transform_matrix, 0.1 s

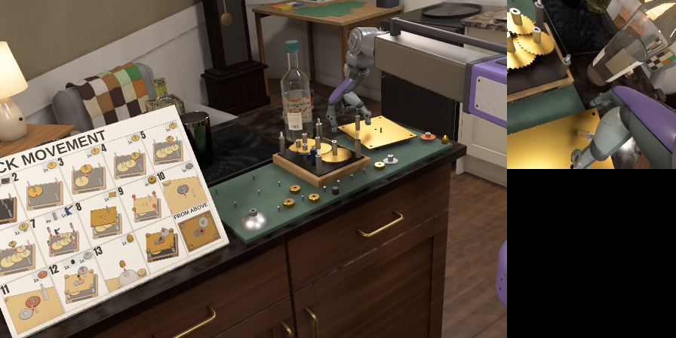R 831 159 43, -20 -24 -95, 65 69 -32, 84, tips 15 -2 122, 24 97 121, 6 98 123, -8 31 79, -18 33 71. Base. Camera -411 626 599, 88 -13 -45, -21 -97 -12
matrix: -0.732 0.651 -0.201 0.831 0.681 0.691 -0.243 0.159 -0.019 -0.315 -0.949 0.043; gripper: 0.084; thumb: 0.015 -0.002 0.122; index: 0.024 0.097 0.121; middle: 0.006 0.098 0.123; ring: -0.008 0.031 0.079; little: -0.018 0.033 0.071
base: 0.000 0.000 0.000

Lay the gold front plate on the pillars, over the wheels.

gripper: 0.070; thumb: 0.015 0.007 0.122; index: 0.024 0.089 0.123; middle: 0.006 0.090 0.123
